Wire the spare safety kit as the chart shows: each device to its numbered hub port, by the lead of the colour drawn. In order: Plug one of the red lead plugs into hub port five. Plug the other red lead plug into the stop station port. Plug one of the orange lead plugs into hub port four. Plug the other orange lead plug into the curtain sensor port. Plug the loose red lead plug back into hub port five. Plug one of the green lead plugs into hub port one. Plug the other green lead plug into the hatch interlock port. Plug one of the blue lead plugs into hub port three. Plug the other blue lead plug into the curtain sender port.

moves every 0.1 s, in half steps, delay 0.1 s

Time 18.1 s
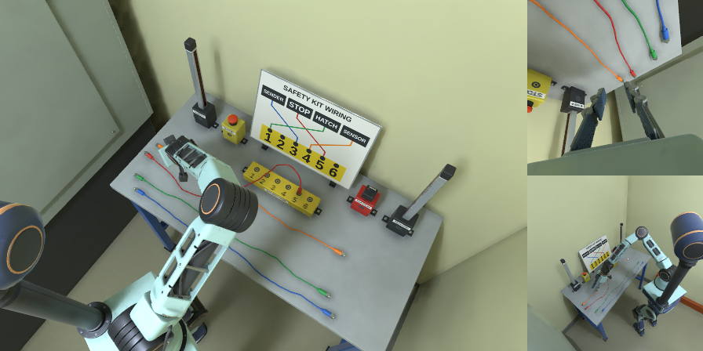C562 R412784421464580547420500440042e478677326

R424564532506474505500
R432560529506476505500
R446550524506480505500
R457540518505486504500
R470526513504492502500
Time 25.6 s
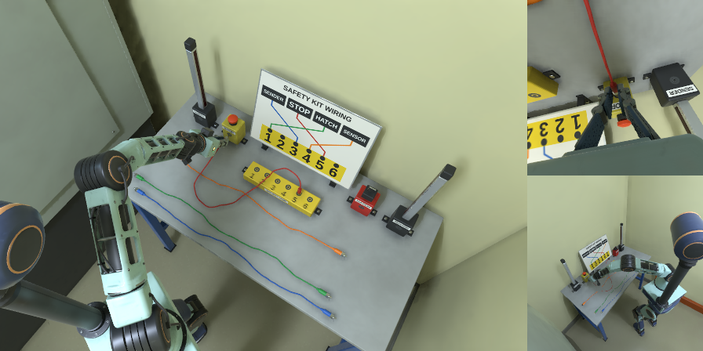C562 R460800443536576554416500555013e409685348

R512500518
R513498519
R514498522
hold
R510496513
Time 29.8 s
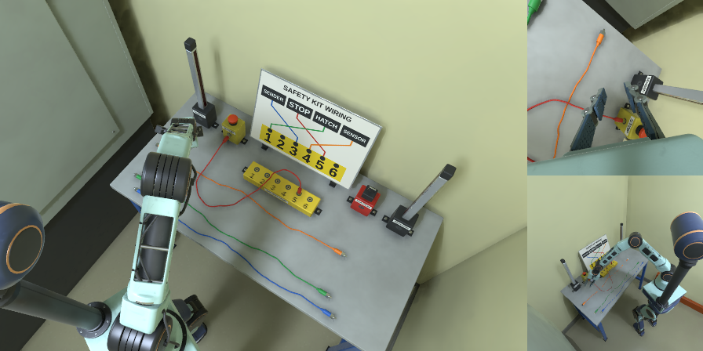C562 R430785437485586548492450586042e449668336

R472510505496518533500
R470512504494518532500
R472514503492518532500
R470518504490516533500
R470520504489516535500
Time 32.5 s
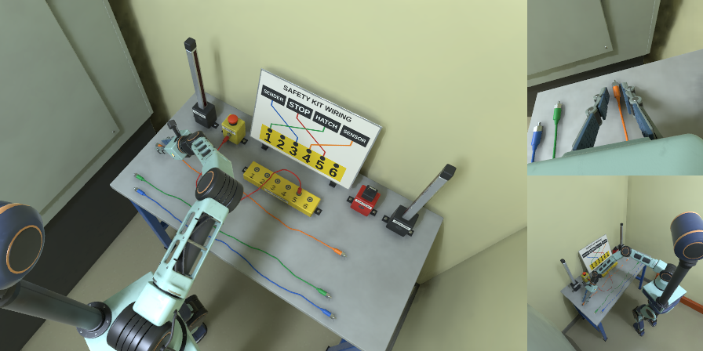C562 R402809444438567541555500584030e468710348

hold
hold
hold
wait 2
R500500500500500500470
hold
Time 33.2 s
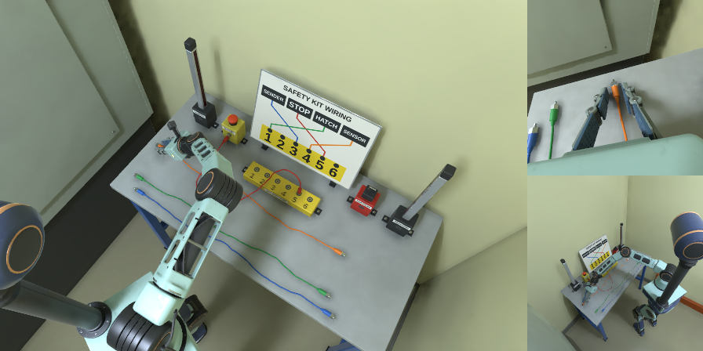C562 R401810444438567541555500583030e468711348

hold
hold
hold
hold
hold
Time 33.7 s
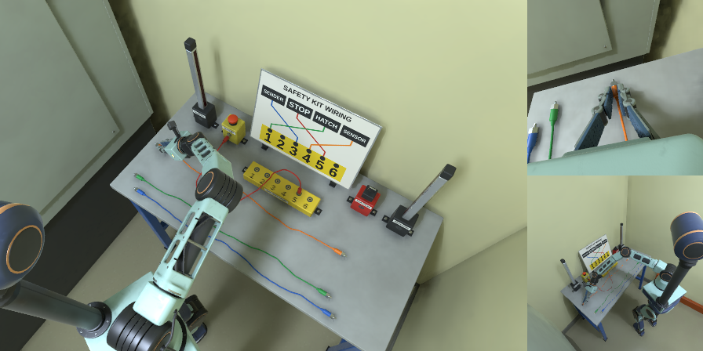C562 R401810444438567541555500583013e468711348

hold
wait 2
R500480500
R503456497501498498500e507468490
R517432492508494488500
R532420488512490477500
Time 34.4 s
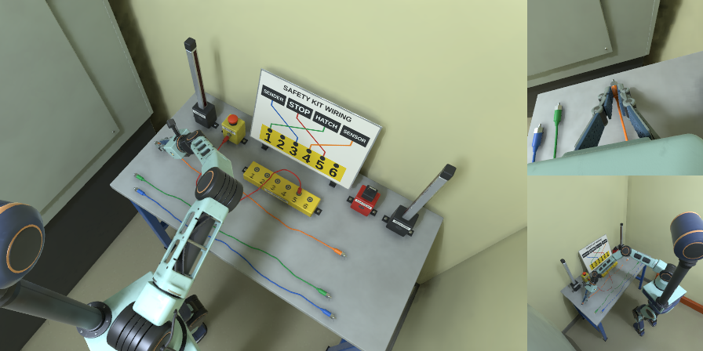C562 R402804443439567541554498584013e469703346

R538414484515488472500
R540416483514486469500
R548424482515486467500
R551434479512484468500
R558444478510482467500
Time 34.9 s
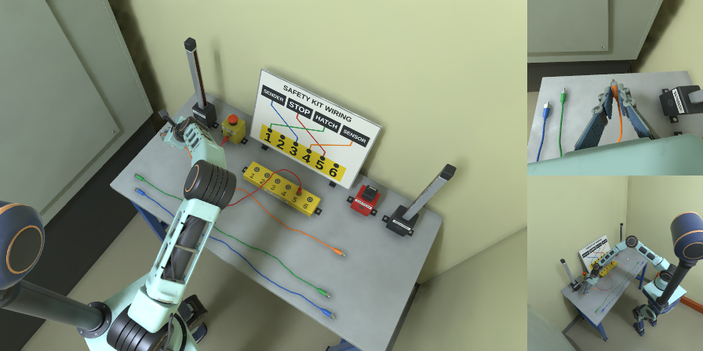C562 R413782438454576545540472587013e465677336

R564456474508482466500
R568470471506482468500
R573480469506480468500
R576488468503480469500
R576490468503480469500
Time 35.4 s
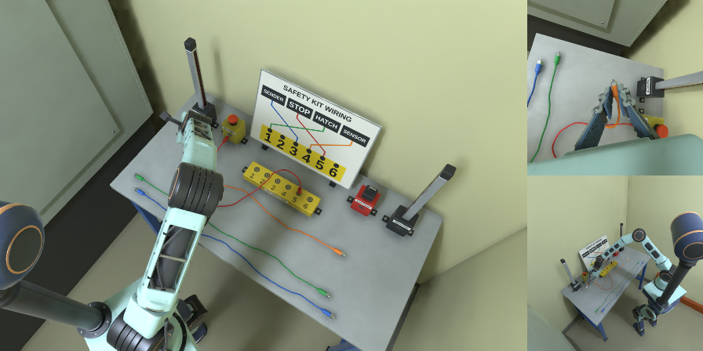C562 R432772430470584545512457589013e462664326

R578492467504480467500
R576492466502480466500
R578490467501482468500
R577490469503482469500
R578492467504480467500e500480471
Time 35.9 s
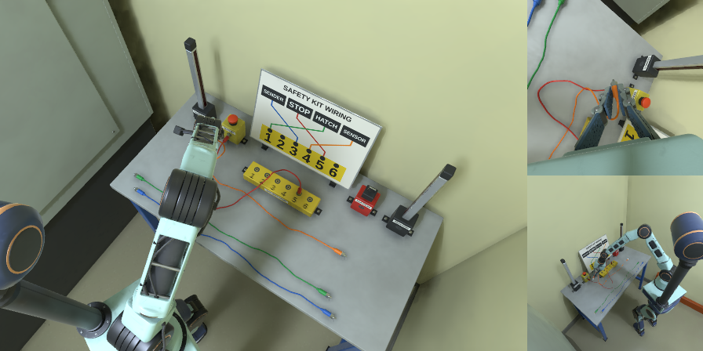C562 R455770421491589544479455587013e460656318

R576492466502480466500e497480472
R576492466501480468500e492480474
R576490468503480469500
R577490469503480469500
R578490467504480467500
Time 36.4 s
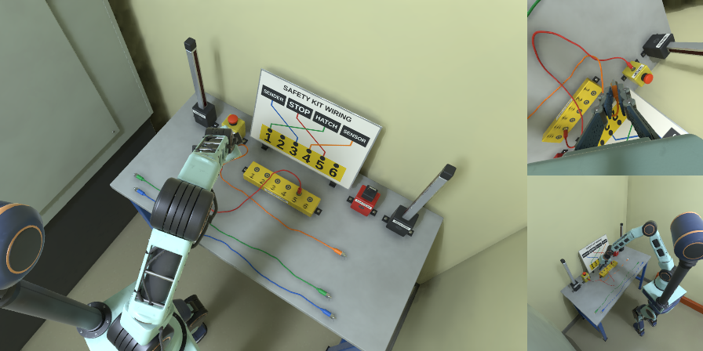C562 R474768412507588547452462579013e459651311

R576490466504482467500
R576490466503482469500
R578494467502480466500
R580502468502482466500
R578522467501482468500
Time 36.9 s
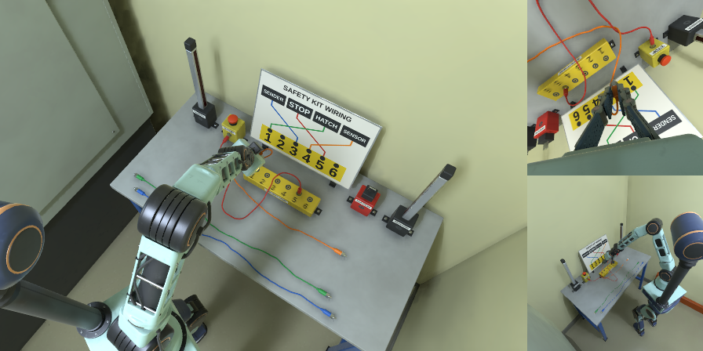C562 R496766403524581553429478567013e455648308

R576546466500484471500
R568566471499488478500
R556572477497490481500
R545566483496494485500
R534556487496496489500
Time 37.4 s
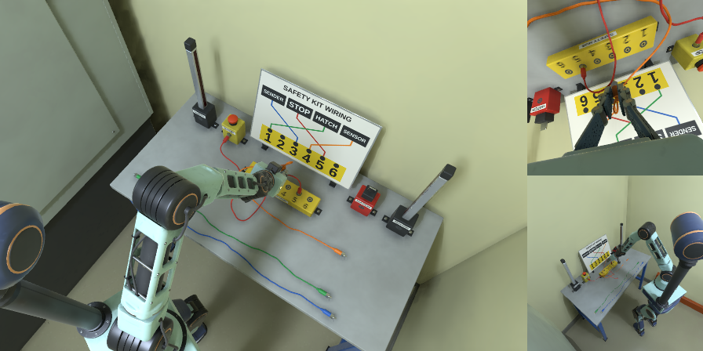C562 R514781395534576556417496556013e452657324

R522538490499498493500
R511522494
R506512496
hold
R503502499498500499500
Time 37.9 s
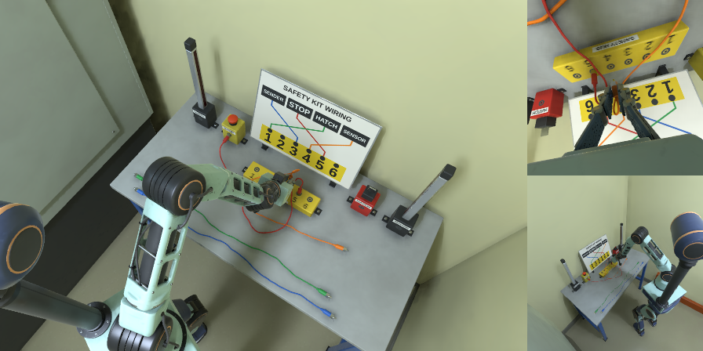C562 R518788394536574556416500555013e453662329

hold
hold
hold
hold
R495516498503500499500
R491530496504500500500
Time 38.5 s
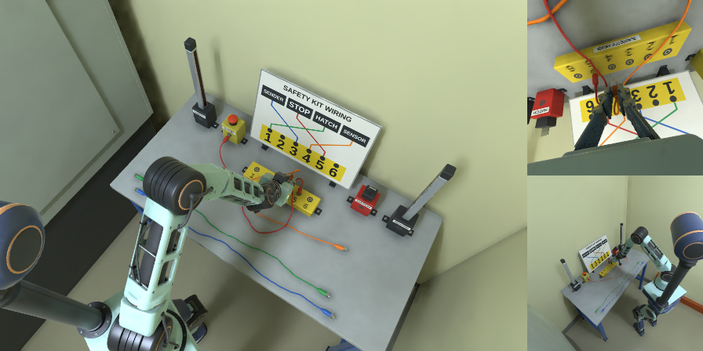C562 R518790393536574556416500555013e452663330

R493532497e488528532
R497528497503500499500e490526526
R498524499e498520519
R500520500
R500520500
